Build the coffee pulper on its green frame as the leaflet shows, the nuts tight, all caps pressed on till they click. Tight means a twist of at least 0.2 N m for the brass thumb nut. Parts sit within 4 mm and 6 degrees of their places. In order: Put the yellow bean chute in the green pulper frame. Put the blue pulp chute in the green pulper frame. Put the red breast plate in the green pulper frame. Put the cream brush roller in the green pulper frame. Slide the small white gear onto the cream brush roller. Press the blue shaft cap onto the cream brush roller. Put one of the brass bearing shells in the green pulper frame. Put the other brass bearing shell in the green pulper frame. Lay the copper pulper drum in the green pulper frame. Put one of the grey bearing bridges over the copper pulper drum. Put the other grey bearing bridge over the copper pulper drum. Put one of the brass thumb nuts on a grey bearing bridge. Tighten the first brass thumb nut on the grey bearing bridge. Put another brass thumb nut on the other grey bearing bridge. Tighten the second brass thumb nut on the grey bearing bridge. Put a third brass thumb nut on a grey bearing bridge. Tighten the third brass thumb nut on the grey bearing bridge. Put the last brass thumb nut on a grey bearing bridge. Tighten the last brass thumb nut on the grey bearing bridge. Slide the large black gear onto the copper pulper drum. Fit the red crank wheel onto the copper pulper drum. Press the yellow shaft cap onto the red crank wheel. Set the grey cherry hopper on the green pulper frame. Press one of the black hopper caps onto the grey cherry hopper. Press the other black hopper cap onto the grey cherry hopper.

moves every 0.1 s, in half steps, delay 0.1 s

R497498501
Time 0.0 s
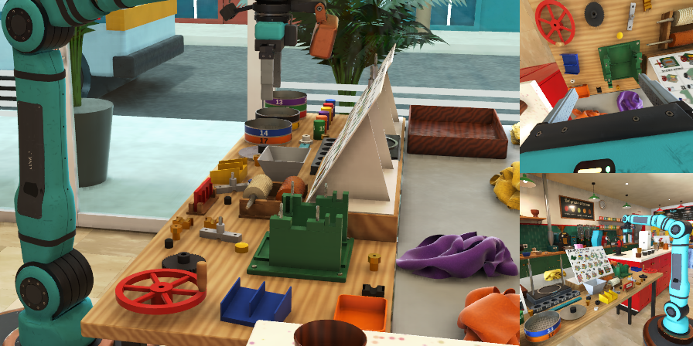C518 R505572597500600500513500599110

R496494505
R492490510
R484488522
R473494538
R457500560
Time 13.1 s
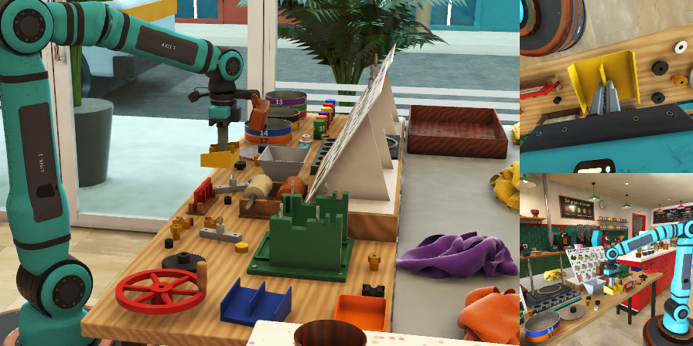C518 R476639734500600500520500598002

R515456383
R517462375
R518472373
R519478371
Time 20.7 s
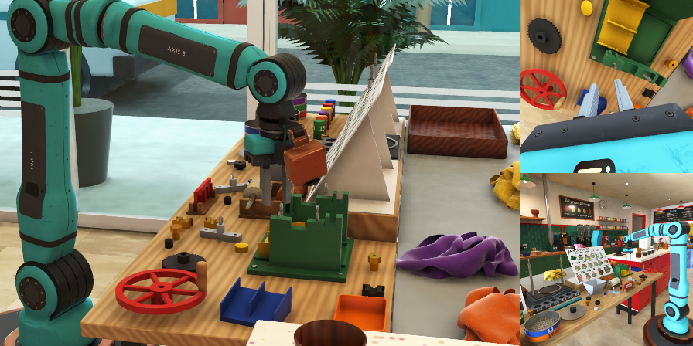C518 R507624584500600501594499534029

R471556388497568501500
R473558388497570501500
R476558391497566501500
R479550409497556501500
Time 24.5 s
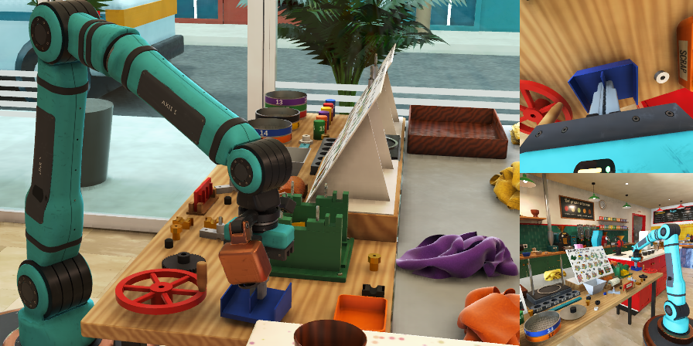C518 R500650549500600500593500463002

R503400509500450500500
R510394522500438500500
R523400545500430500500
R534414570500426500500
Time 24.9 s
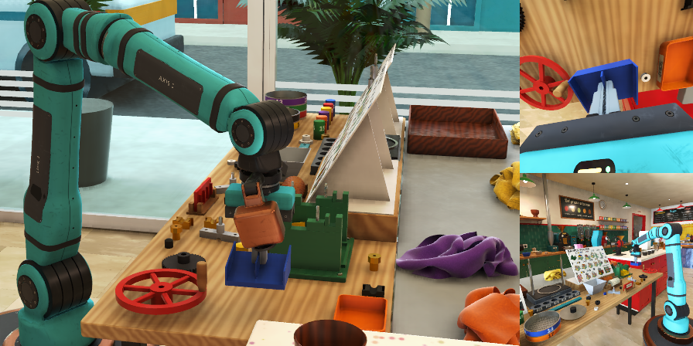C518 R501634551499600500599501490002

R546432591500426500500
R551446603502426501500
R555460608503426499500
R556470613503426499500
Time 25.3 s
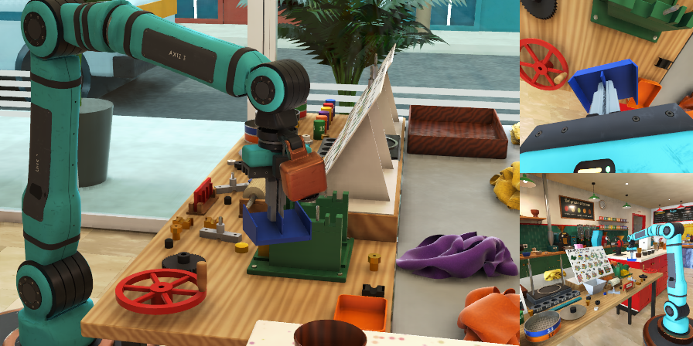C518 R508620565499600499593501536002

R555476615503426499500
R557478615503428499500
R558478613503428499500
R556476611501430498500
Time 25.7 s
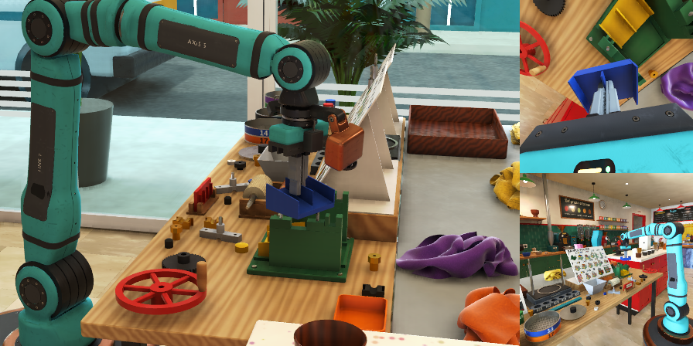C518 R519615585499600500567501575002

R549480600501434498500
R542490585503442499500
R530516562502458501500
R520544542502476501500
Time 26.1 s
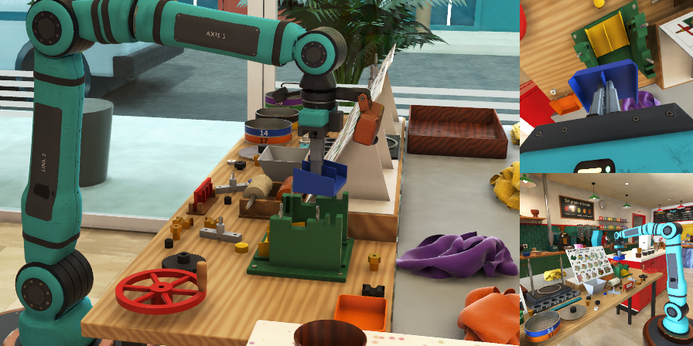C518 R528612604500600499530501595002

R510582522500490500500
R503606509
R499620504
R497618501
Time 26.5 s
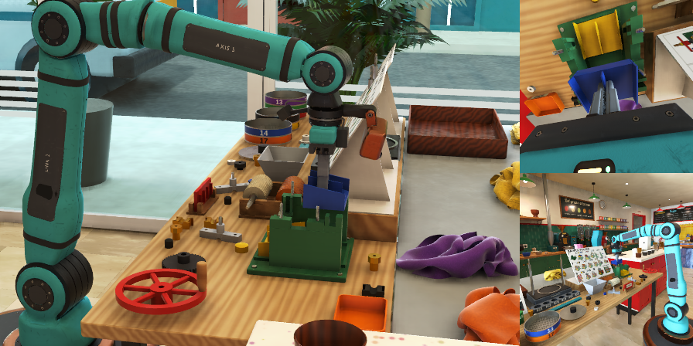C518 R531625609499600500519500598002

R497600501501500498500
R497578501
R497544501
hold
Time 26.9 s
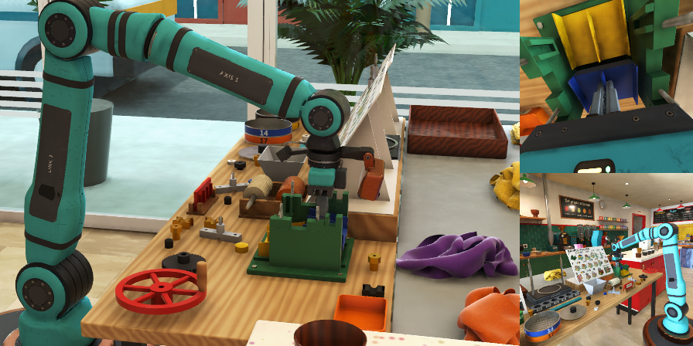C518 R531644609500600500519500598002

hold
hold
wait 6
R500500500
R500502500
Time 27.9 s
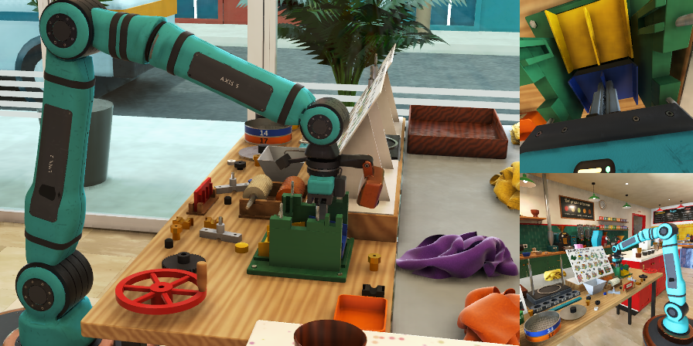C518 R531647609500600500519500598002

R500508500
R498512499
R497514501
R497514501
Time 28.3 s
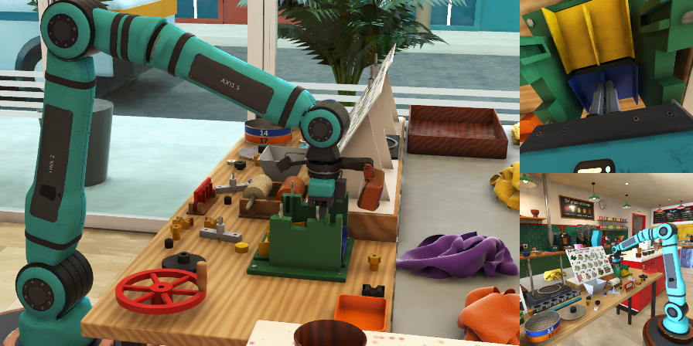C518 R531649609500600500519500598002

hold
hold
hold
hold
R497498501499500502522
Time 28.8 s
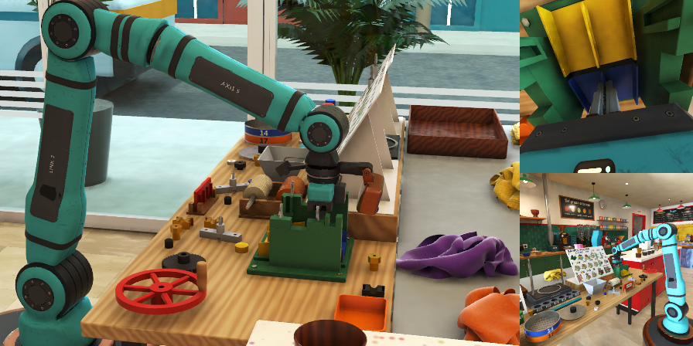C518 R531651609500600500519500598002

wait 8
R498498499
hold
hold
hold
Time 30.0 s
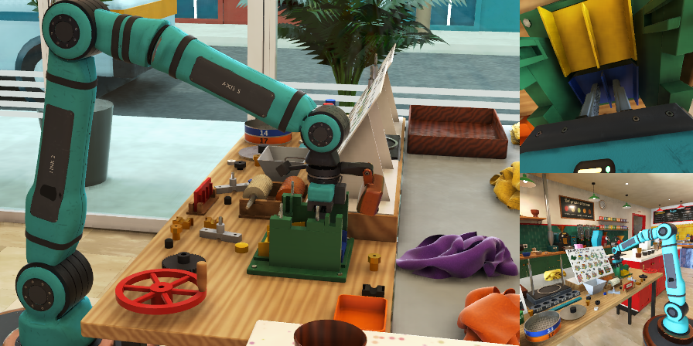C518 R531651609499600500519500598024

R499472502
R499448502
R498420499
R496412501
R487412506
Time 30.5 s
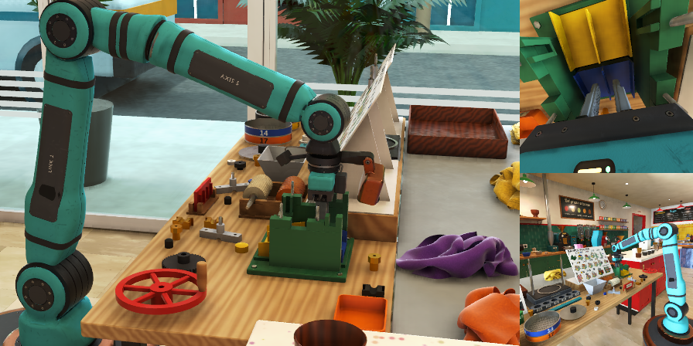C518 R531643609499600500519500598024

R475422517500496500503
R452434533500478500500
R432446547500458500500
R411458559500442500500
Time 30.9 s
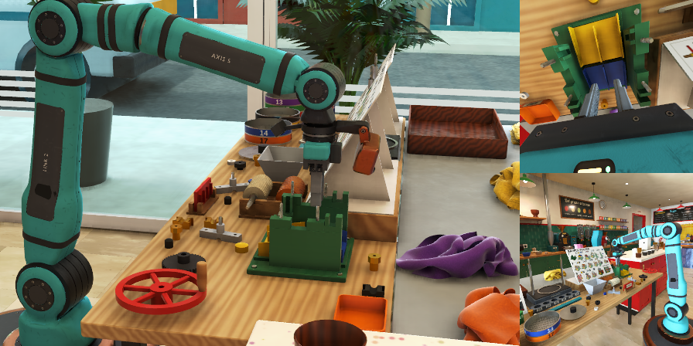C518 R527629611499600500515500599027

R401468567500436500500
R397476572502436501500
R397482576502438501503
R400486581502440501500
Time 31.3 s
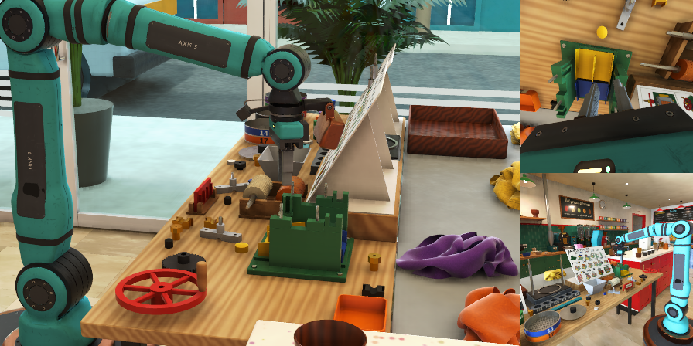C518 R510623623500600499477501597027

R403488586500440500500
R406490589502438501500
R409494592502436501500
R412496596502436501500
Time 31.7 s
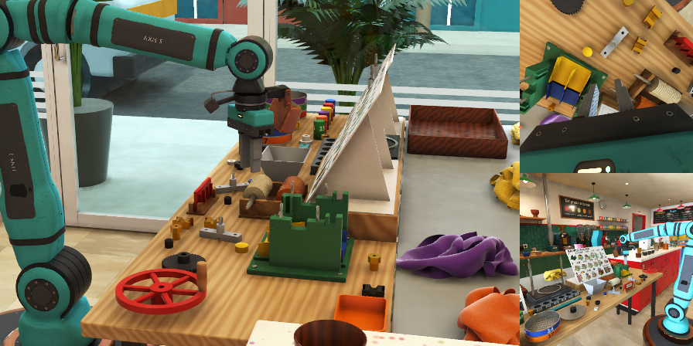C518 R493621638500600499442501581030

R413500598502436501500
R419504600502434501500
R425512602502434501500
R432526604502442501500
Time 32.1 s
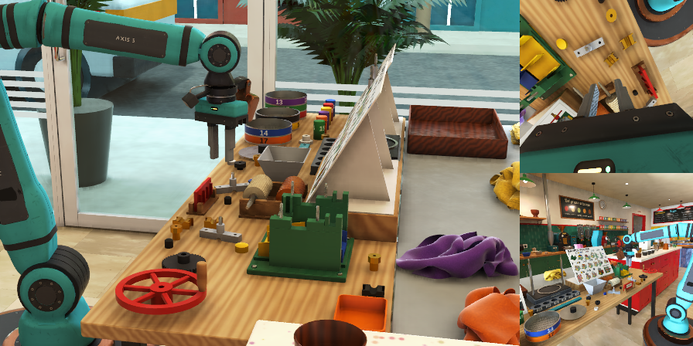C518 R477621656500600499414501551030

R442538607502454501500
R458554604502472501500
R472564598
R486564582
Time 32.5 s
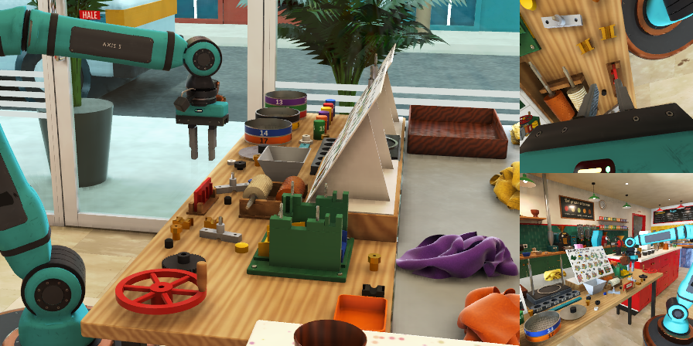C518 R466627675501600499402501522030

R495554561
R499534535
hold
hold
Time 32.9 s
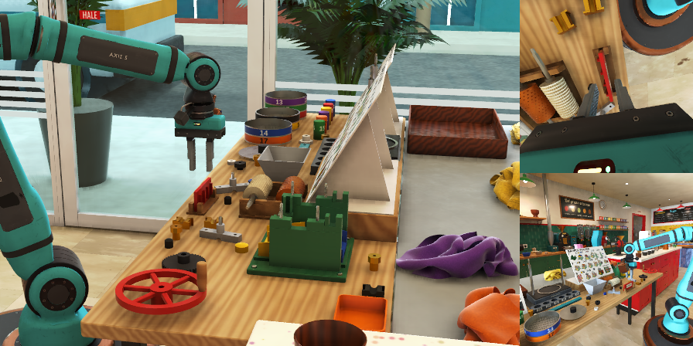C518 R465637686500600499402500521030

hold
hold
hold
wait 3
R499514504500502500500
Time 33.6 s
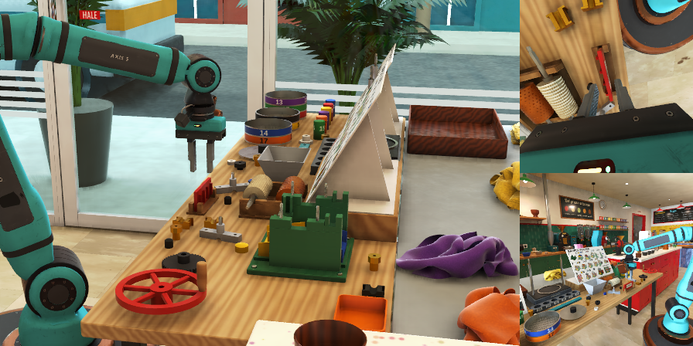C518 R465638687500600500402500521030

R500532506
R501546504
R501546503
R500538500
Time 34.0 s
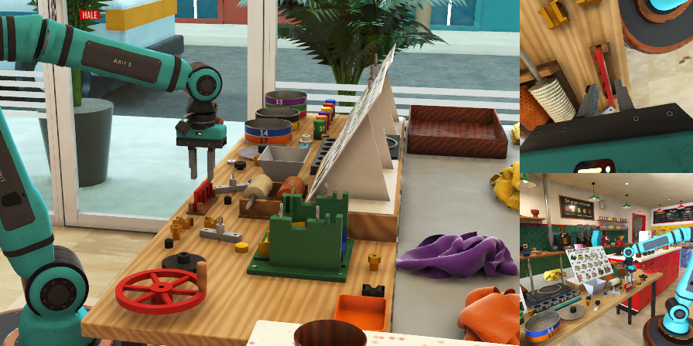C518 R465644688500600500402500522030

R497530501
R497518501
hold
R498500499
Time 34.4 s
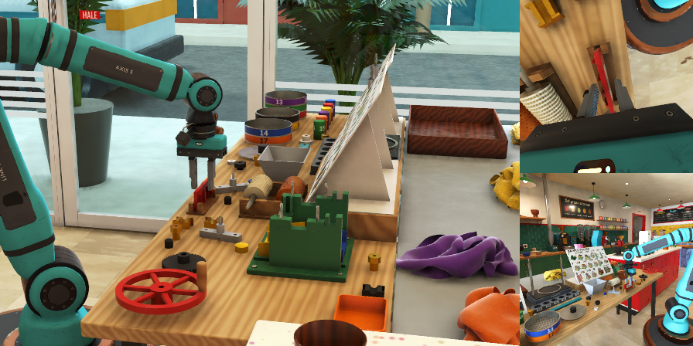C518 R465649688500600500402500522030

R498498499502500501470
hold
hold
hold
